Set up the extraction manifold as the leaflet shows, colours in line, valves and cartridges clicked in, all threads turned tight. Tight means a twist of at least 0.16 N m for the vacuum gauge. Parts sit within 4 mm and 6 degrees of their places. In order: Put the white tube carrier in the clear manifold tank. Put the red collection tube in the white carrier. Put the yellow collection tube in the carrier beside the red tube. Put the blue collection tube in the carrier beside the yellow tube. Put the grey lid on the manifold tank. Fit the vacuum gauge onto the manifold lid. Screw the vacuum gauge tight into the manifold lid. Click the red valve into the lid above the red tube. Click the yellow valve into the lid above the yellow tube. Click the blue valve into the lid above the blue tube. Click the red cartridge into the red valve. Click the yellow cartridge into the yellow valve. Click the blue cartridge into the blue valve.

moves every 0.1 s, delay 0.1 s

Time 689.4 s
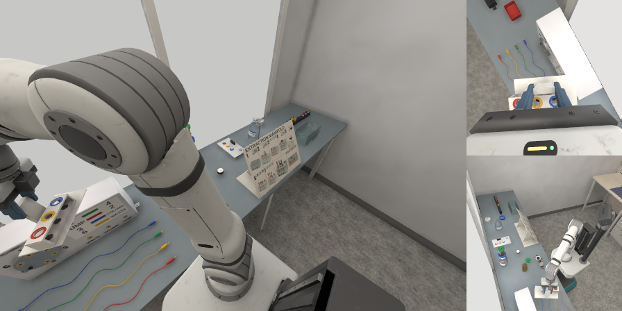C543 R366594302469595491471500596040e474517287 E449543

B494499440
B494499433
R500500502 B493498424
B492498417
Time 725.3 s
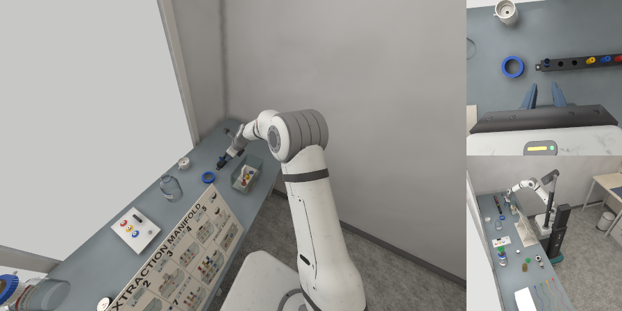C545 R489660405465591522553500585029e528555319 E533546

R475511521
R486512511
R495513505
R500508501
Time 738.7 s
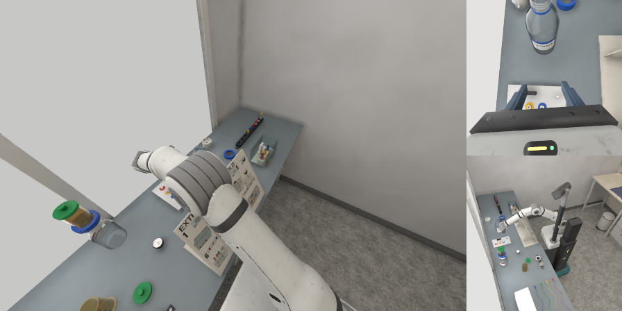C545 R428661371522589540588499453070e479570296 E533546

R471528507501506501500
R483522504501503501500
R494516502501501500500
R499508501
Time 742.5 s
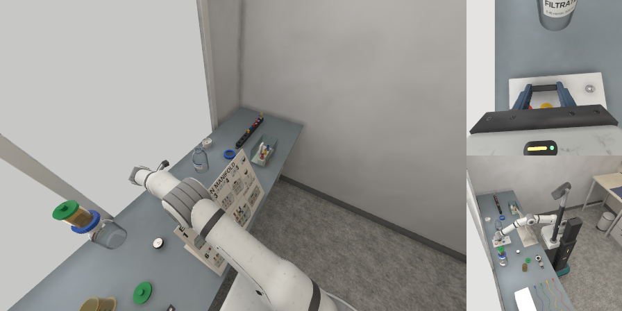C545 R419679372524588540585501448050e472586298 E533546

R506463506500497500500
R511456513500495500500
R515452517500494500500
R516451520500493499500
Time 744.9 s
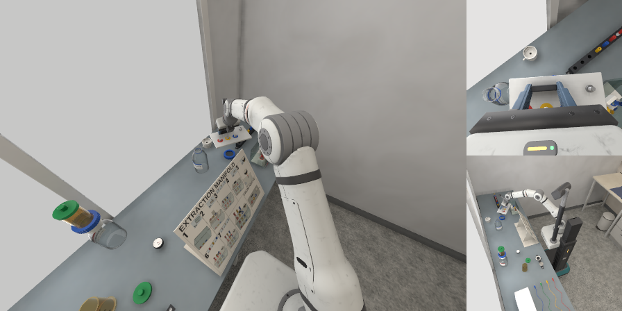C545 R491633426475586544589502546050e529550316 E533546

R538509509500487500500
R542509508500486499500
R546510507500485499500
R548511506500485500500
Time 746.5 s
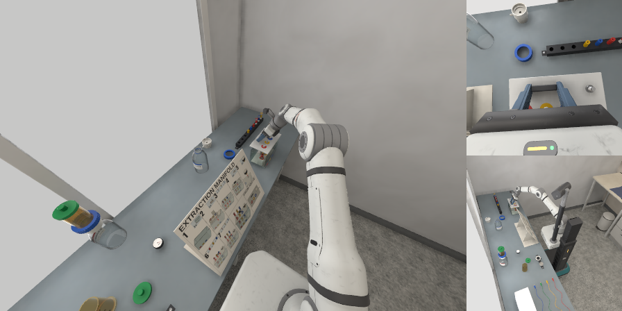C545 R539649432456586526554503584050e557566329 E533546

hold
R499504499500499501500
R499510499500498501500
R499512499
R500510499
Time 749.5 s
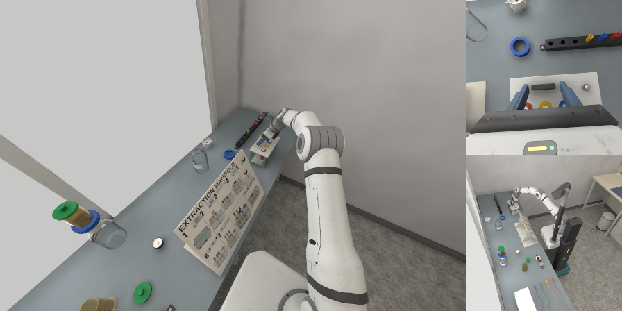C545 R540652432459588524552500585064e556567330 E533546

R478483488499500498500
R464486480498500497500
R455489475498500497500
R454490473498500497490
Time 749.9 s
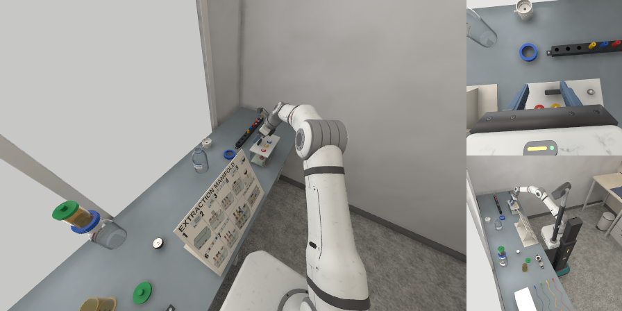C545 R529645426462590523552500585064e549557324 E533546

R454491472497500496500
R454492471497500496500
R455492470498500497500
R456491468498500497500
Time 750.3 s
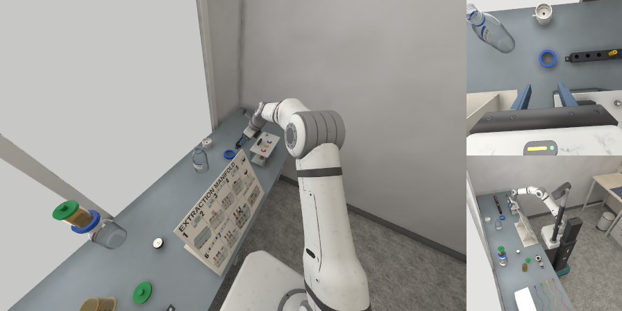C545 R509642414467592520553500585054e539548316 E533546

R457492467498500496500
R457493466497500496500
R458495465497500497500
R459498465498500497500
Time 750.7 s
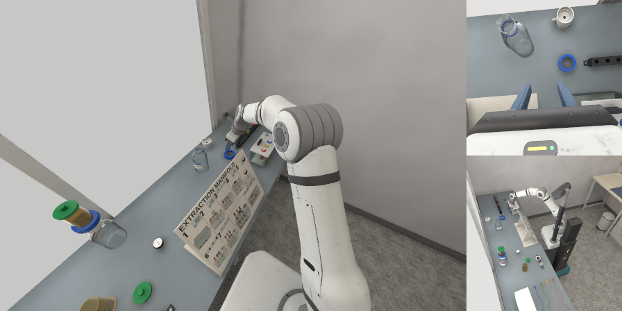C545 R491639399472594517553500585054e529541307 E533546

R460501463498500496500
R460503462497499496500
R461504461497499497500
R462505461497500497500
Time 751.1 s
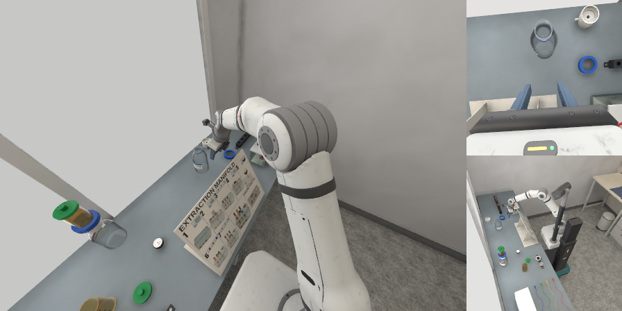C545 R474639384477596514552500585054e521538300 E533546

R464506459498500496500
R464506458498500496500
R466506457497500497500
R467506457497500497500
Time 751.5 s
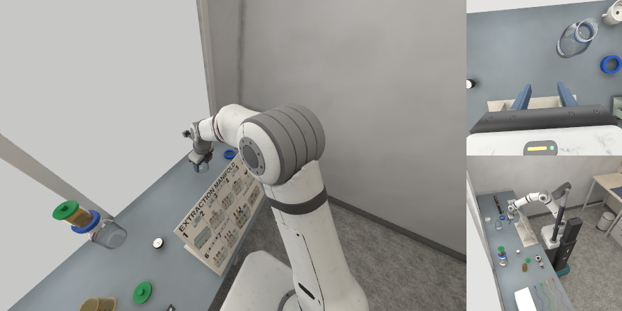C545 R458642366483598511553500585054e513536292 E533546

R468507456497500496500
R468507455498500496500
R470506454498500497500
R472506454497500497500
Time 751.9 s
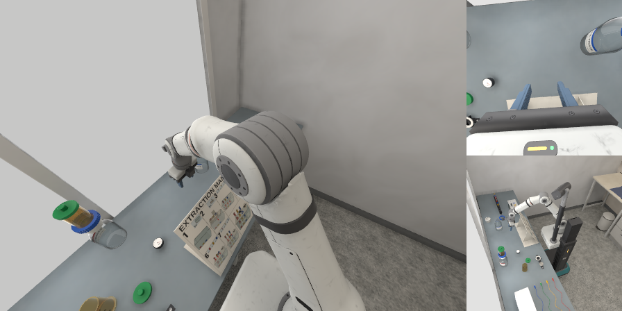C545 R444645347488599508553499585054e505535285 E533546

R473506453497500497500
R473507452497500497500
R474507451498500496500
R476510451498500496500
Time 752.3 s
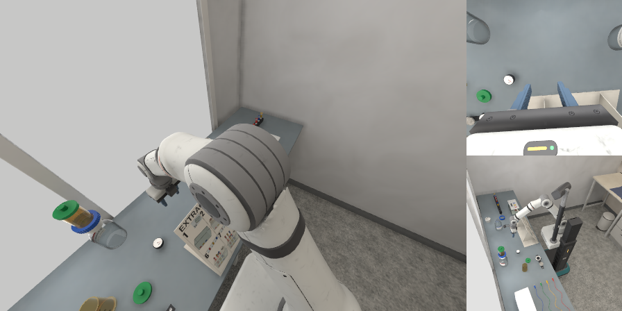C545 R433647327493600504553500585054e498536277 E533546

R477517454497500497500
R480524457497500498500
R484533464498500498500
R487540470499500498500
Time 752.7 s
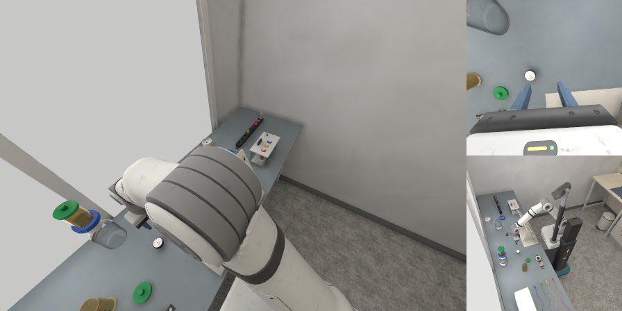C545 R424656307498600501553500585054e489540272 E533546

R491542479499500499500
R494538486
R498528493499500500500
R499519498
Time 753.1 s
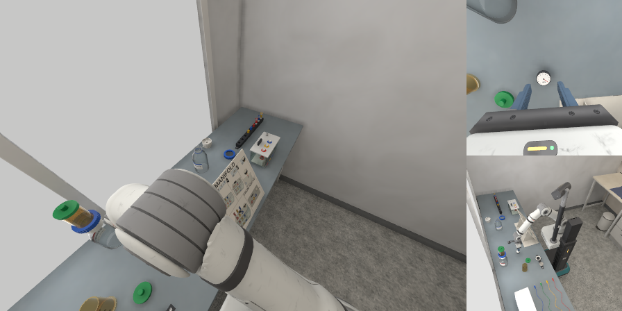C545 R420672299500600500553500585054e481548272 E533546

R500509500
R500503500
hold
hold
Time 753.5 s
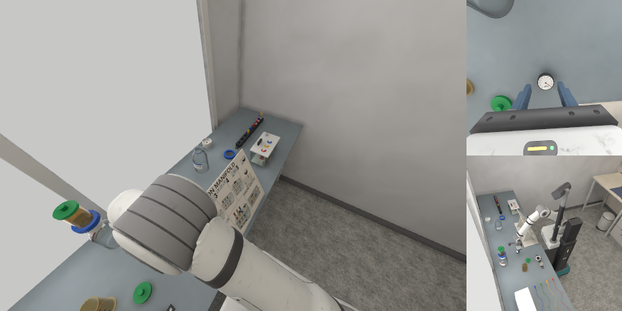C545 R420676299500600500553500585054e479550273 E533546

hold
R501504501
R501510502
R501516502500499500500
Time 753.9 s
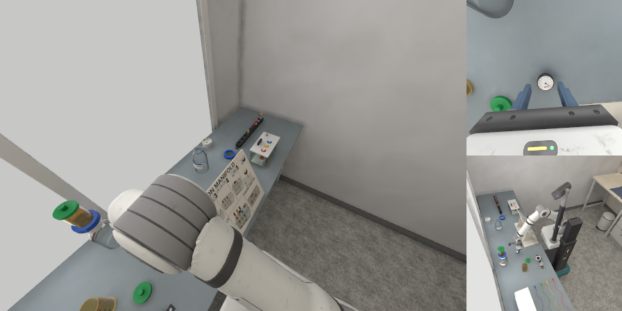C545 R420678299500600500553500585054e479551273 E533546

R501519501
R501516501
R500510501
R500505500
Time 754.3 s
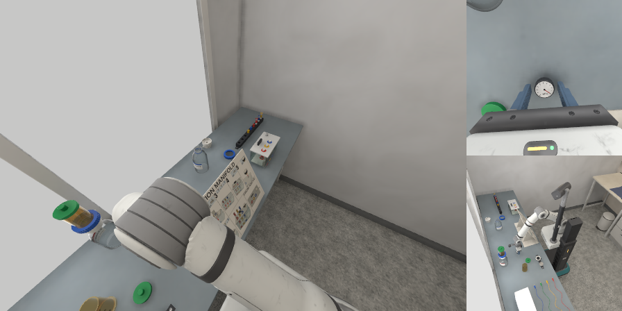C545 R421684300500600500552500585054e476554274 E533546

hold
hold
R500500500500500500483
hold
hold
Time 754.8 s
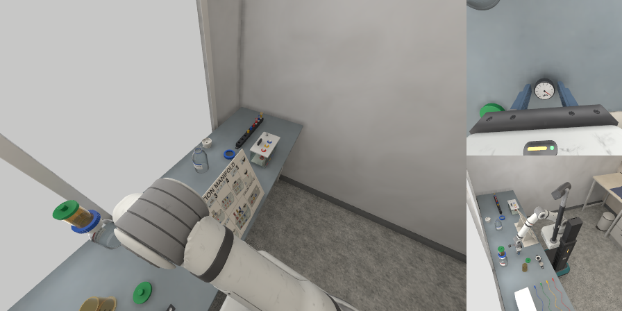C545 R421685300500600500552500585049e476555275 E533546

hold
hold
hold
R500492500
R500485501
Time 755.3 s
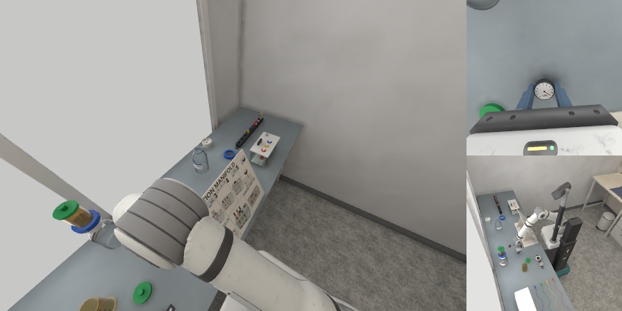C545 R421685300500600500552500585039e476554274 E533546

R498479508
R495477516
R492474527500499500500
R492471534500498500500
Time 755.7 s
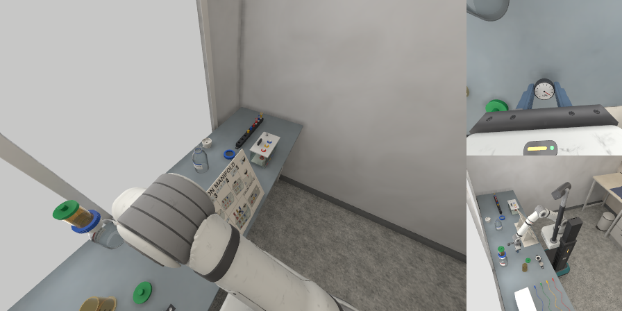C545 R419676304500600500552500585039e480551276 E533546

R496467537501498500500
R503465535501498500500
R513462529500498500500
R521461523500497500500
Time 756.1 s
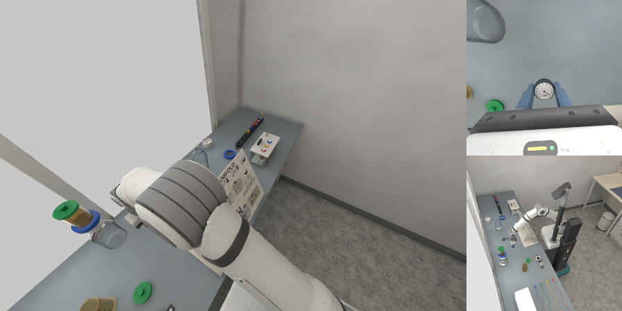C545 R419662319500600500549500587039e486548280 E533546

R530463514500497500500
R535466506500498500500
R536471499
R534478495500498499500
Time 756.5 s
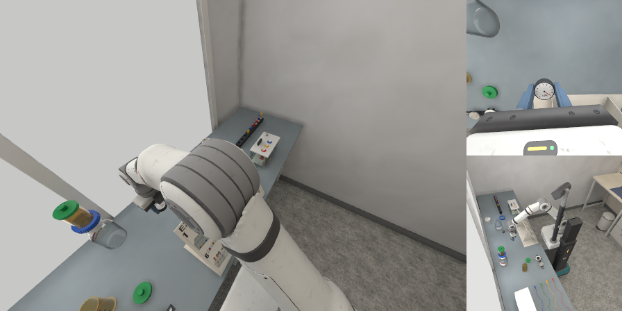C545 R431647324499600500546500589039e498536278 E533546

R525485494
R515491496
R507496498
hold
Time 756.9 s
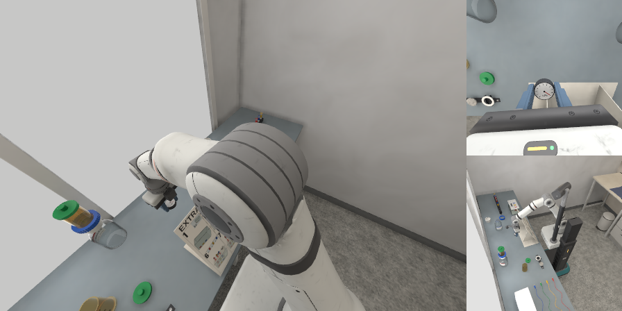C545 R441641323500600500545500589039e504531275 E533546

hold
hold
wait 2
B503500500
B508500500
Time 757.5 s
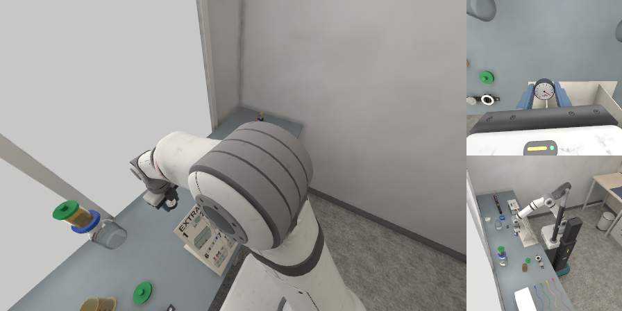C545 R441641322500600500545500589039e504532276 E533546

B515500500
B521500500
B526500500
B531500500
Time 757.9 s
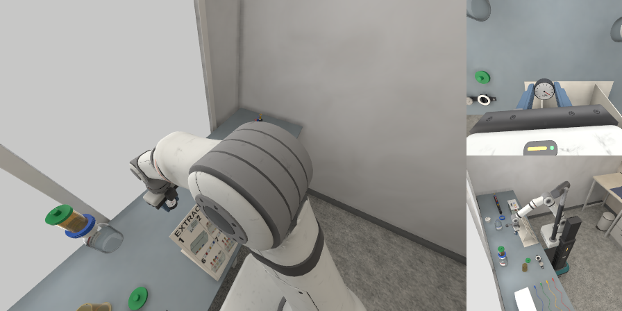C545 R441641322500600500545500589039e505532277 E533546

B537500500
B542500500
B546500500
B550500500
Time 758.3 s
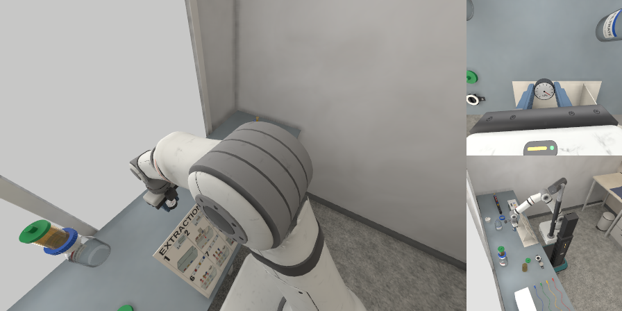C545 R441641322500600500545500589039e505532277 E533546

B553500500
B556500500
B558500500
B559500500
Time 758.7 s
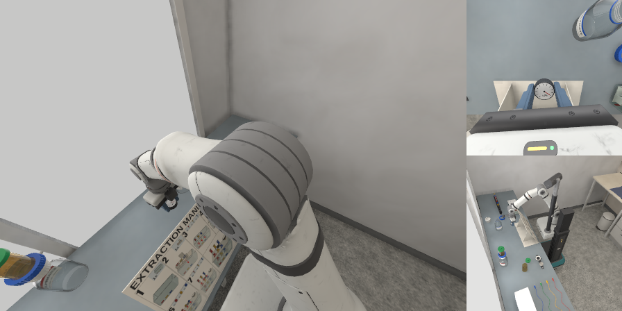C545 R441641323500600500545500589039e506532278 E533546

B559500500
B559500500
B559500500
B557500500
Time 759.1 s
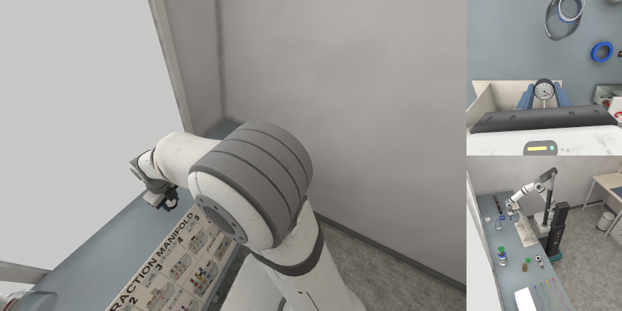C545 R441641322500600500545500589039e506532278 E533546

B555500500
B552500500
B549500500
B545500500
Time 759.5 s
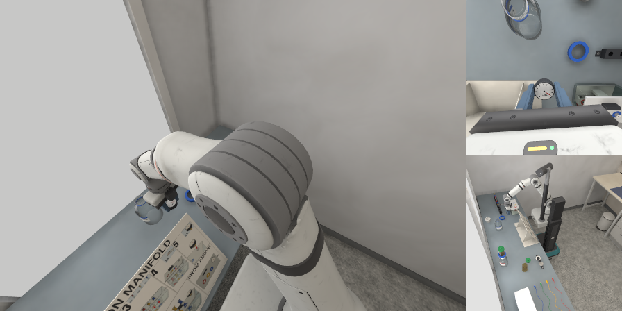C545 R441641322500600500545500589039e505532277 E533546

B541500500
B536500500
B530500500
B525500500
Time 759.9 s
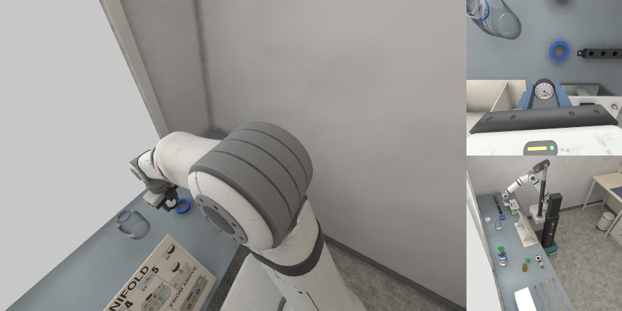C545 R441641322500600500545500589039e504532276 E533546

B519500500
B513500500
B507500500
hold
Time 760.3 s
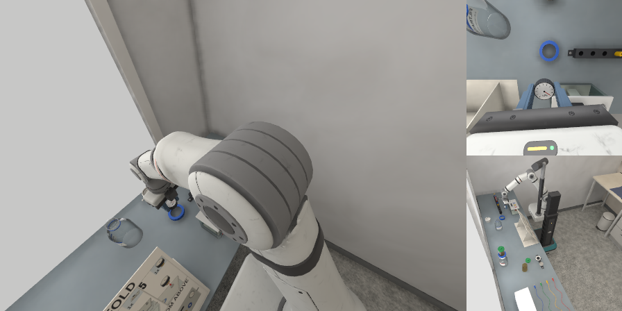C545 R441641322500600500545500589039e504532275 E533546

hold
R501500500
R508500504500499500500
R517500510500498500500
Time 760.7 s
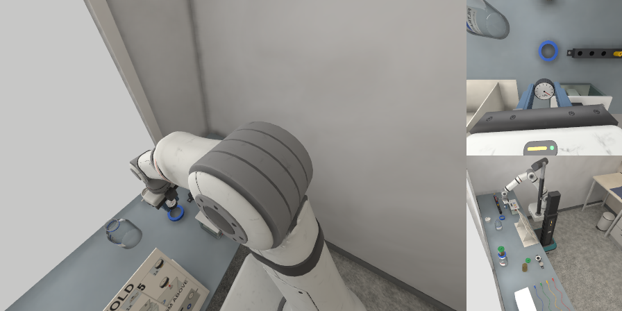C545 R441641323500600500545500589039e505531275 E533546

R530501517500497500500
R541502523500496500500
R547503526500496500500
R548503527500495500500
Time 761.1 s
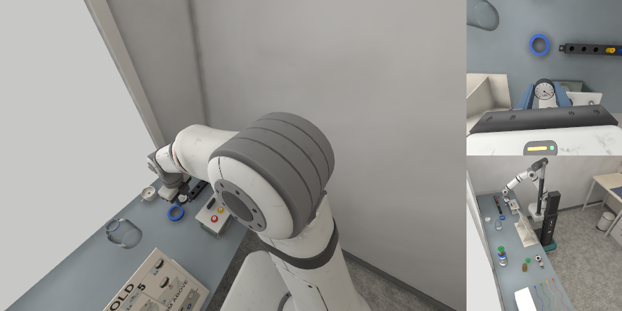C545 R455642330500600500540500592039e512529278 E533546

R548502527500495500500
R549503527500495499500
R548503526501495499500
R545504525501496500500
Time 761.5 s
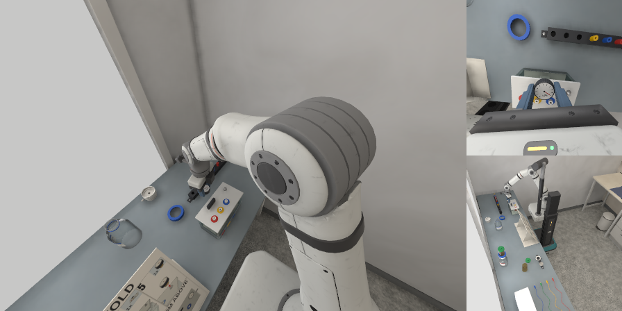C545 R476643342500600500533500594039e521527283 E533546

R537505520500497500500
R527508515500497499500
R514511509
R505511503
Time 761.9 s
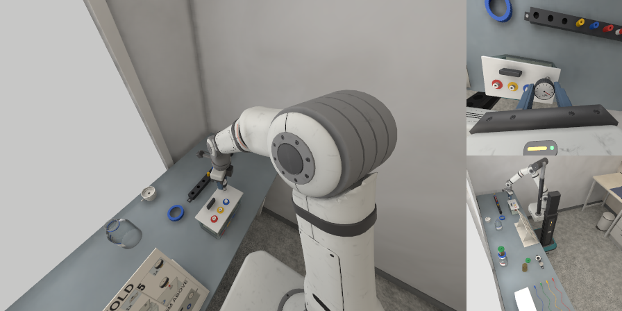C545 R490646350500600500529500596039e525528287 E533546

R501507500
R500503500
hold
hold
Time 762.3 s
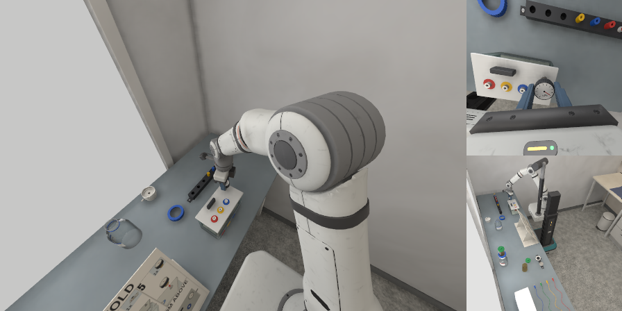C545 R491649350500600500529500596039e524529288 E533546

hold
R499502500
R498505500
R498507500
R500507500
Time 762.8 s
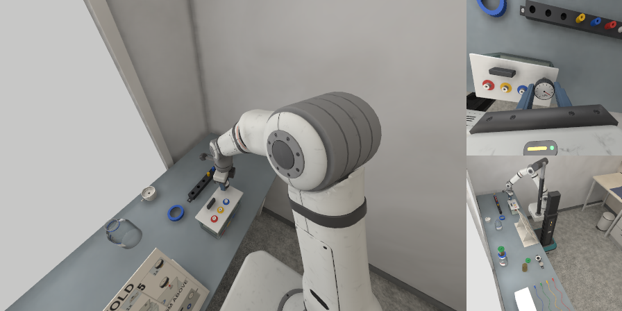C545 R490651350500600500529500596039e523530289 E533546

R501507500
R500506500
R500504500
hold
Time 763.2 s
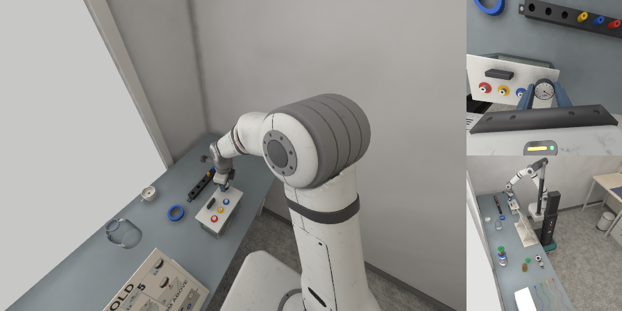C545 R490653350500600500529500596040e523531290 E533546

hold
R500502500500523501500
R500502500500545501500
R500502500500555501500
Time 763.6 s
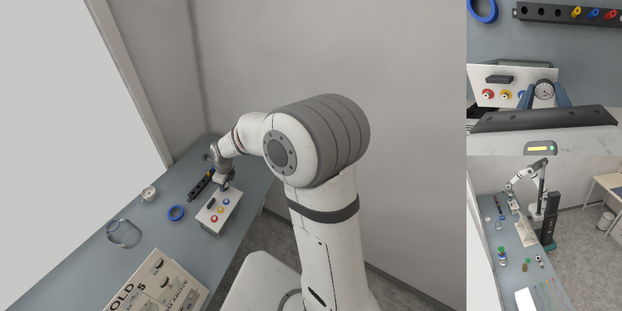C545 R490653350500600500557500582039e523531290 E533546

R500502500500557500500
R500502500500557500500
R500502500500557501500
R500502500500557501500
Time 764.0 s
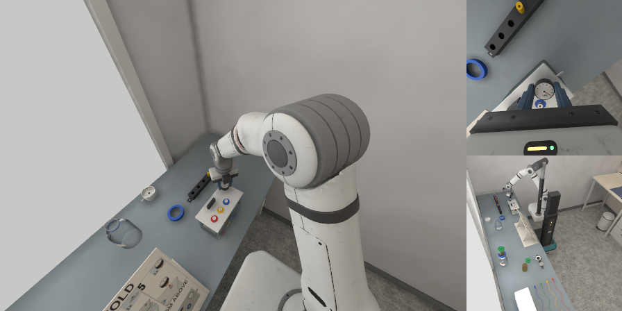C545 R490653351500600500599500515039e523531290 E533546

R500502500500557501500
R501502500500556501500
R501502500500556501500
R501502500500557501500
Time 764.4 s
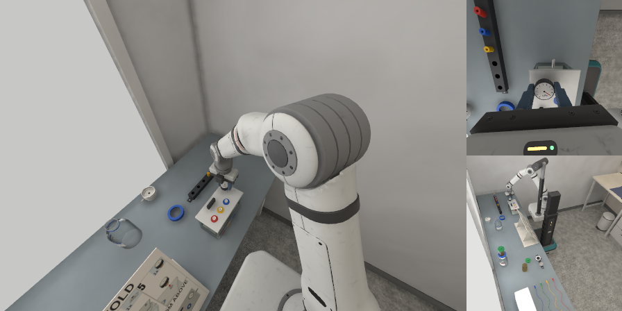C545 R490653351500600501578500438039e523530290 E533546

R501502500500557501500
R500502500500557501500
R500502500500557501500
R500502500500557501500
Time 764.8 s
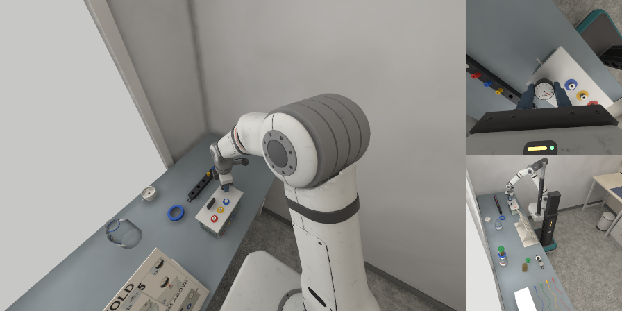C545 R490653350500600500507500400039e523531290 E533546

R500502499500557501500
R500502499500556501500
R500502499500553501500
R500502499500534500500
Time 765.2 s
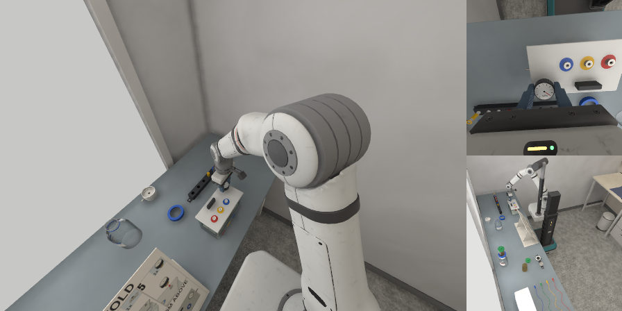C545 R490653350500600500433500425039e523530290 E533546

R500502499500513500500
hold
hold
R500502499499501500510
hold
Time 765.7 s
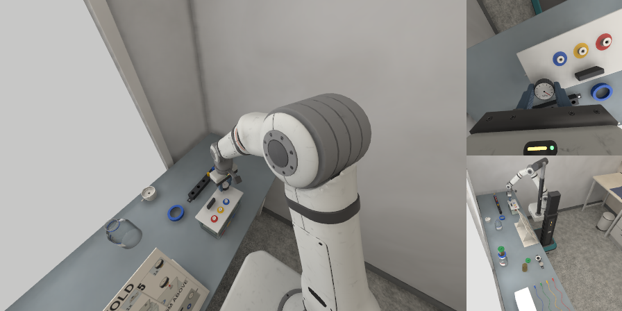C545 R490653350500600500425500434039e523531290 E533546

R500502499500500500500
hold
R500500500
hold
R500500500500489500500
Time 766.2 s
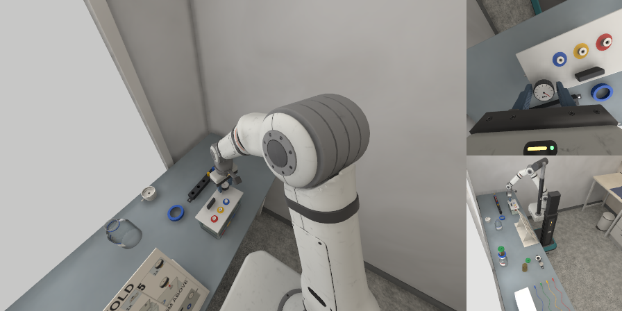C545 R490654350500600500425500433049e523531290 E533546

R500500500500468500500
R500500500500453500500
R500499500500448499500
R500499500500447499500
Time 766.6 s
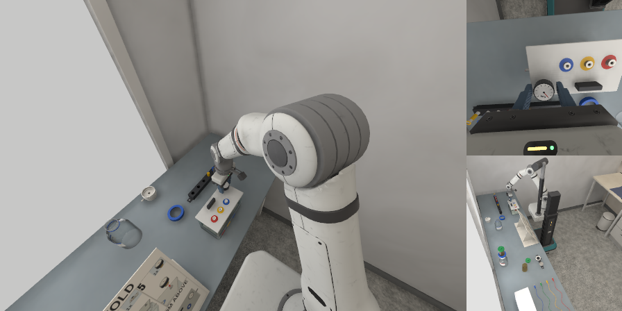C545 R490654350500600500466500406049e523531290 E533546

R500500500500447500500
R500500500500447500500
R500500500500447500500
R500500500500447499500
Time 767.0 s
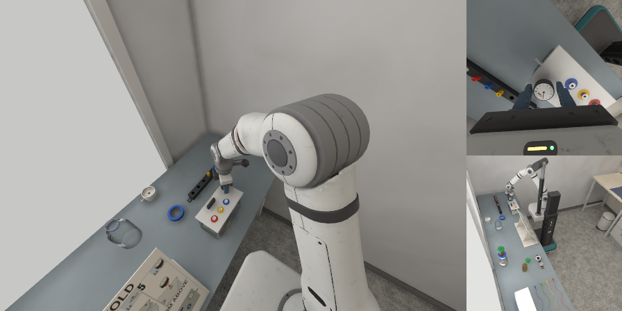C545 R490654350500600500542500409049e523531290 E533546

R500500500500447499500
R500500500500447500500
R500500500500447500500
R500500500500447499500
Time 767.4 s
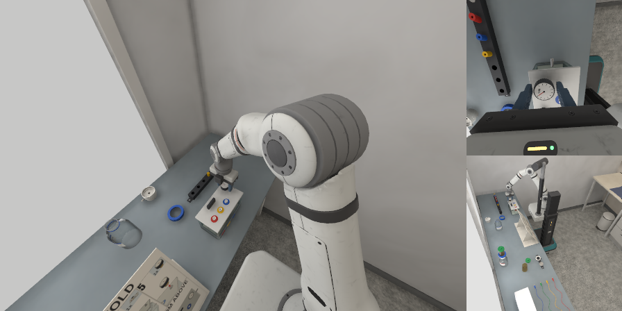C545 R490654350500600500594500465049e523531290 E533546

R500500500500447499500
R500500500500448500500
R501499500500448500500
R500499500500447500500
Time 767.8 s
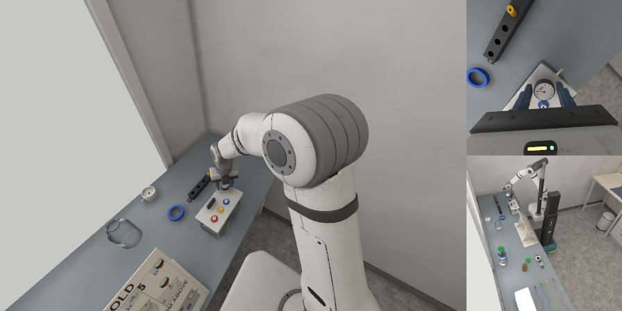C545 R490654350500600500592500540049e523531290 E533546

R500500500500447499500
R500500500500447499500
R500500500500447500500
R500500500500447500500
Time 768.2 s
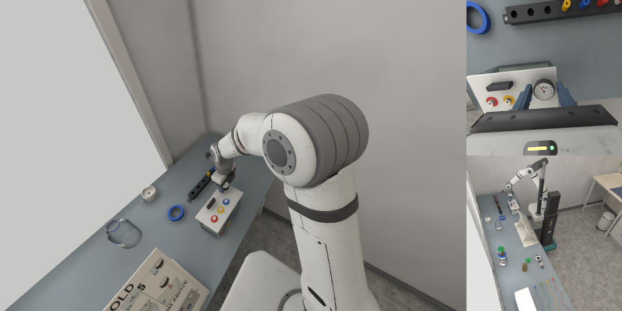C545 R490654350500600500537500593049e523531290 E533546

R500500500501447500500
R500500500501447500500
R500500499500447499500
R500500500500447499500
